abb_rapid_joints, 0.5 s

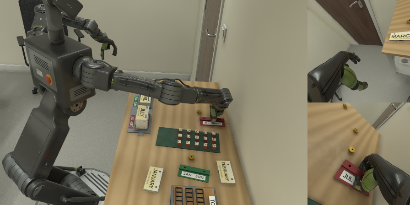R joints 80 63 -102 47 134 -57 -71, 524 -523 1, -5 -5 -100, 77 64 -7, 10, tips 18 29 106, 18 64 108, 6 44 69, -10 40 62, -21 40 55. L joints 109 58 -109 128 61 -70 77, 449 201 145, -1 0 -100, -100 0 1, 73, tips 15 -3 124, 24 -91 125, 7 -91 125, -10 -40 66, -21 -39 60. Torso joints 417. Base. Camera -559 -1096 880, 62 56 -55, 69 -73 3
T_ROB_R: MoveAbsJ [79.9,62.5,-101.8,47.1,133.8,-56.5,-71.3], vmax, fine, tool0;
T_ROB_R: g_MoveTo 9.9;
T_ROB_R: Set_thumb [17.8,29.1,106.2];
T_ROB_R: Set_index [17.5,64.0,108.1];
T_ROB_R: Set_middle [6.3,44.1,68.9];
T_ROB_R: Set_ring [-9.8,40.1,61.5];
T_ROB_R: Set_little [-21.1,39.7,55.5];
T_ROB_L: MoveAbsJ [109.1,58.0,-108.7,127.9,60.7,-70.4,76.8], vmax, fine, tool0;
T_ROB_L: g_MoveTo 72.8;
T_ROB_L: Set_thumb [15.1,-2.7,124.1];
T_ROB_L: Set_index [24.2,-90.6,125.2];
T_ROB_L: Set_middle [6.6,-90.5,125.2];
T_ROB_L: Set_ring [-9.7,-40.4,65.8];
T_ROB_L: Set_little [-20.9,-38.9,59.8];
Set_torso [417.5];
Set_base [0.0,0.0,0.0];

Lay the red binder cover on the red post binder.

T_ROB_R: MoveAbsJ [98.7,72.4,-108.5,70.5,118.6,-55.6,-44.7], vmax, fine, tool0;
T_ROB_R: g_MoveTo 0.0;
T_ROB_R: Set_thumb [18.2,35.9,103.6];
T_ROB_R: Set_index [18.6,56.3,104.5];
T_ROB_R: Set_middle [6.3,44.1,63.5];
T_ROB_R: Set_ring [-9.7,41.0,57.4];
T_ROB_R: Set_little [-21.3,40.9,52.4];
T_ROB_L: MoveAbsJ [109.1,58.1,-108.7,128.0,60.7,-70.4,76.8], vmax, fine, tool0;
T_ROB_L: Set_thumb [15.2,-2.8,124.2];
T_ROB_L: Set_index [24.1,-90.9,125.1];
T_ROB_L: Set_middle [6.6,-90.9,125.2];
T_ROB_L: Set_ring [-9.8,-40.6,65.5];
T_ROB_L: Set_little [-20.6,-38.8,59.8];
Set_base [0.0,0.1,0.0];
